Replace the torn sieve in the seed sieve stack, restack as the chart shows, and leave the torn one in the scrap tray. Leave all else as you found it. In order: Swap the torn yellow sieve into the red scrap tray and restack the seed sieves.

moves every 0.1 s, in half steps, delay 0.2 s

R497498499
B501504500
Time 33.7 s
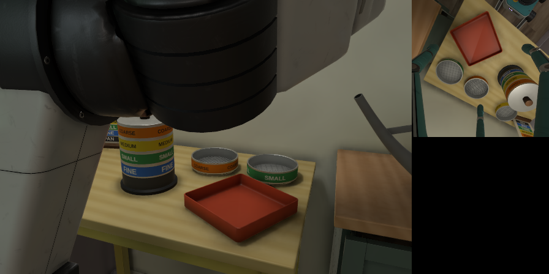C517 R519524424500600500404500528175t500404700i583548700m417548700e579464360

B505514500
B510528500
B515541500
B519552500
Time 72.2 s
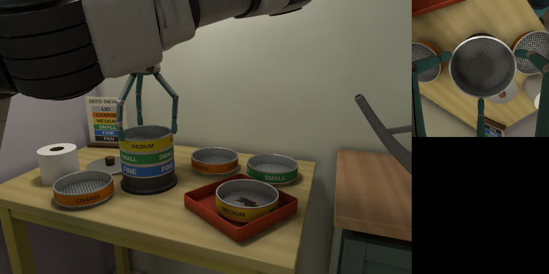C517 R466557453500600500400500506140t500430700i570542699m434540700e537478400

R448488474500454500500t500487500i508503500m492504500
R450490473500454500500i502500500m497501500
R448490474500454500500i498498500
R448492474500454500500i496498500e480494519
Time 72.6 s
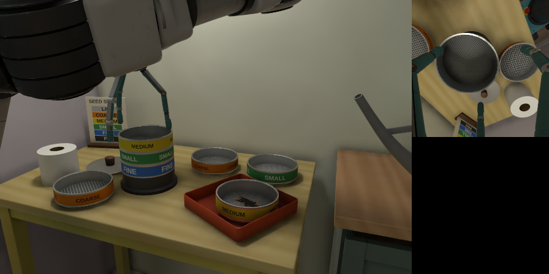C517 R458555449500600500402500481166t500412700i580546699m424545700e534477404

R449492476500456500500i498498500
R449492476500456500500i499499500
R448492474500456500500
R448494474500454500500
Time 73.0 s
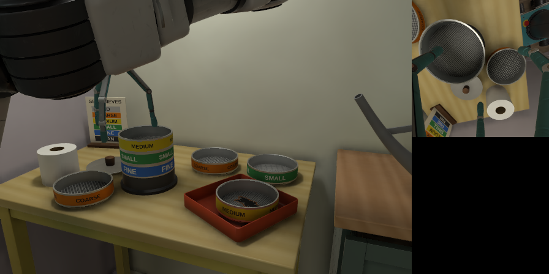C517 R449554445500600500410500456163t500412700i576544700m424544700e529475408

R450492473500454500500
R450492473500454500500
R450492473500456500500
R448494474498456501500
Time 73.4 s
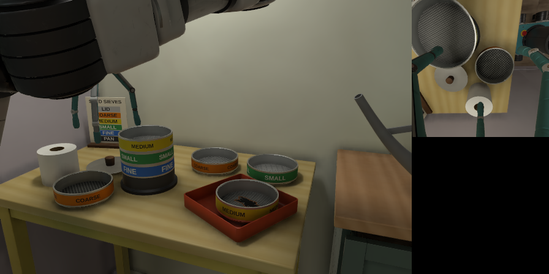C517 R441554441500600500425500434163t500412700i576544700m424544700e525475412

R451502475498458501500
R454516478500460500500
R459546480500464500500
R465578484500470500500e477536527
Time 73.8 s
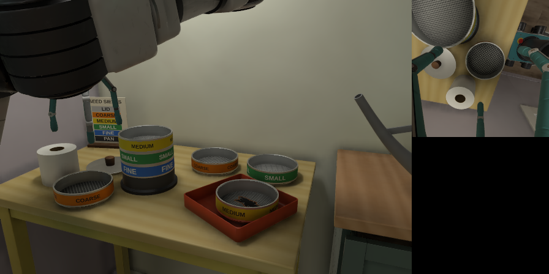C517 R433554437500600500444500417163t500412700i576544700m424544700e519476416

R475604487500478500500e487554525
R484614492500486500500e489558522
R491600493
R495578498
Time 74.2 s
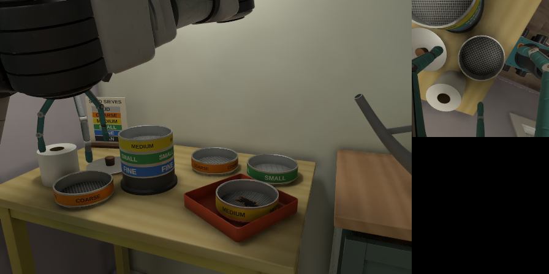C517 R429569435500600500457500410163t500412700i576544700m424544700e515483421

R497546499
hold
hold
hold
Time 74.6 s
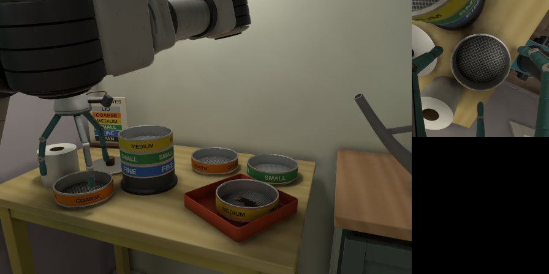C517 R428580434500600500457500409163t500412700i576544700m424544700e514489423

hold
R497516497t500504500i496498500m504498500
R498532496
R498546496t500503500i496498500m503498500
R499548498t500503500i496498500m503498500
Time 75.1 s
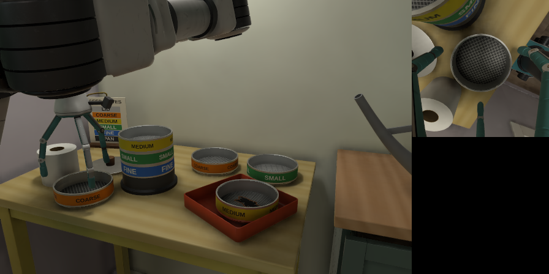C517 R428581434500600500457500410157t500415700i573542700m426543700e514490423

R497540499t500503500i496498500m503498500
R497530499t500503500i496498500m503498500
Rt500503500i496497500m503498500
Rt500503500i496497500m503498500
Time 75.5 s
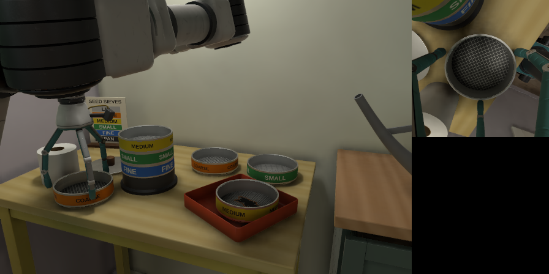C517 R429589434500600500457500410148t500419700i568540700m431540700e513494424

Rt500503500i496497500m503498500
Rt500503500i501500500m503498500
Rt500503499i501500500m503498499
Rt500503499m504498499
Rt500498500m504498500
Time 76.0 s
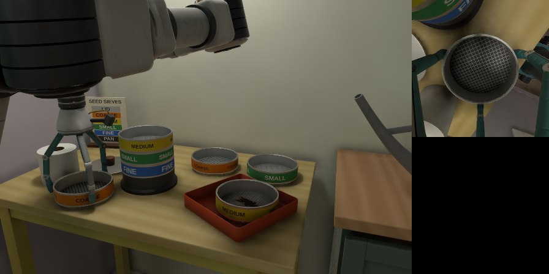C517 R429590434500600500457500410138t500425699i567538699m436537699e513495424

R497496499t500504501i494497501m505497501
R497480499t500512501i485492502m514492502
R499458498t500519501i477487502m522487501
R499424498t500519501i475485501m525486501
R499396498500502500500m525485501
R501374502500504500500t500517501e513428479
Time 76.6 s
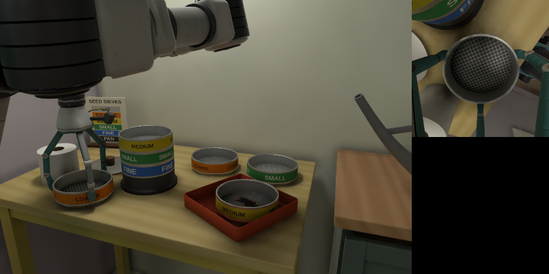C517 R429587434500600500457500410134t500427700i565538700m438536699e514492423

R503366503500506500500
R509366505500510500500
R514372507500516500500
R522396511500522500500
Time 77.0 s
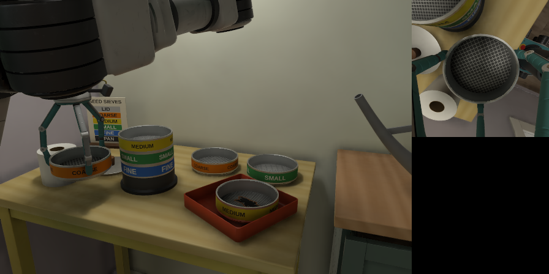C517 R429567435500600500455500411134t500427699i565538700m438536700e516480420

R527422513500528500500
R533454517499534498500
R537476521499540498500
R541490522499542498500i475486501m525486500
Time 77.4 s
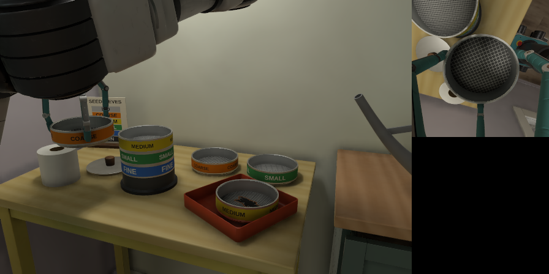C517 R433550437499600500444500417134t500427699i565538700m438536700e520473415

R542496524500544500500
R543496521500544500500
R541494522500544500500
R541494522502544499500
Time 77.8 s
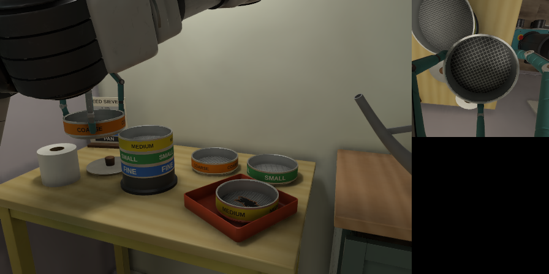C517 R440549440500600500426500433134t500427699i565538700m438536700e525473411

R542494524502544499500
R544494523501544497500
R544494523499544498500e526494474
R544494523500544500500i475487501
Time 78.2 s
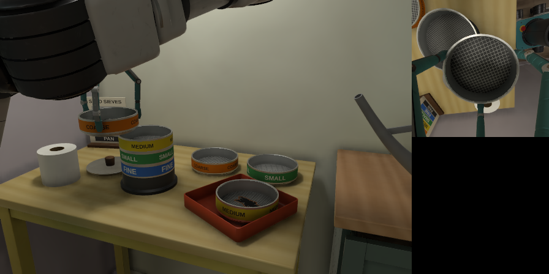C517 R448548445500600500411500454134t500427699i565538700m438536700e529473407

R541494522500544500500
R541496522500544500500m524487500
R541496522500542500500
R542498524502542499500
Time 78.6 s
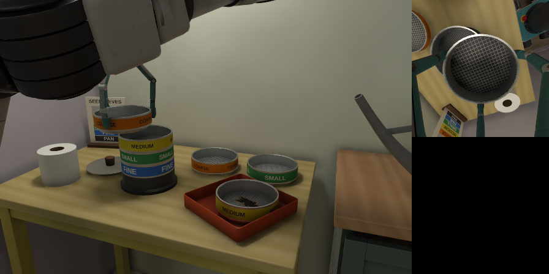C517 R456548448500600500402500479134t500427699i565538700m438536699e532472403

R541500522502542499500
R536506520499538498500
R528512515499530498500
hold
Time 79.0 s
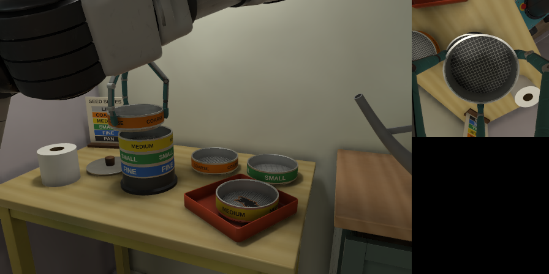C517 R463549452500600500400500503134t500428699i565538700m438537699e535473400

R505504502502508499500
hold
hold
R497496499500500500500
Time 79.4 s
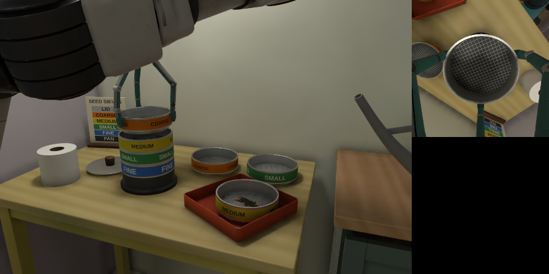C517 R466550454500600500401500514134t500428699i565538700m438537699e536474399

hold
R497498499
R497502499
R496506500i475487501m525487500
R496508500
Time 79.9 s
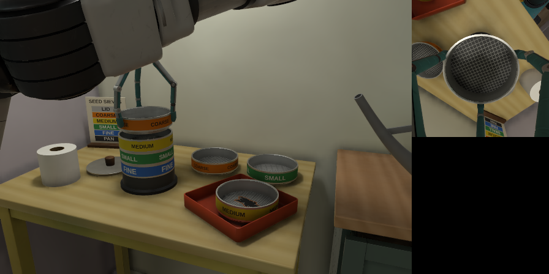C517 R466551454500600500401500514134t500428699i565538700m438537699e536474399

R497510497
R497510497
R498508496
R497508499i475488501m525488500
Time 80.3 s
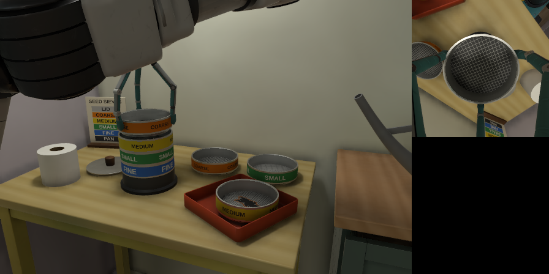C517 R466553454500600500401500514134t500428699i565538700m438537699e536475400

R497508499
R497508499
R497506499
hold
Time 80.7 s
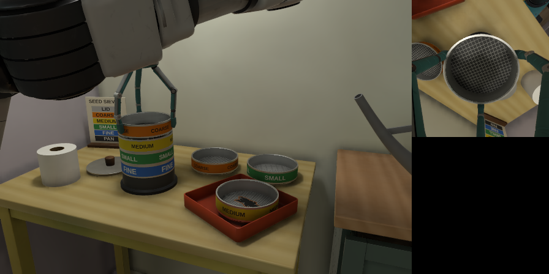C517 R466555454500600500401500514134t500428699i565539700m438537699e536476400

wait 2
Rt500508501i487493501m512494501
R497494497t500499500i499500500m500499500
R497476497i501500500m499500500
R497456497t500498500i501501500m499501500
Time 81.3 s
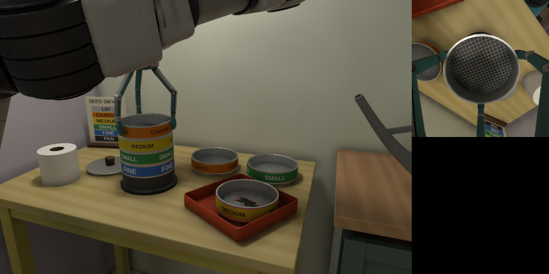C517 R466556454500600500401500514136t500427699i565539699m437538699e536476400

R497440499t500498500i502501500m499501500
R497440499t500498500i502501500m498501500
R497458499t500492500i507503500m492504500
Rt500488500i510505500m489506500
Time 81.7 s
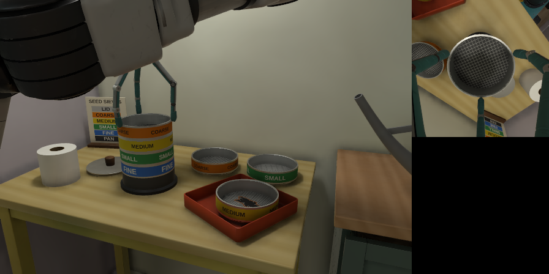C517 R466548454500600500401500514140t500425699i568541699m436539699e536473399

Rt500490500i507503500m491504500
Ri502500500
hold
hold
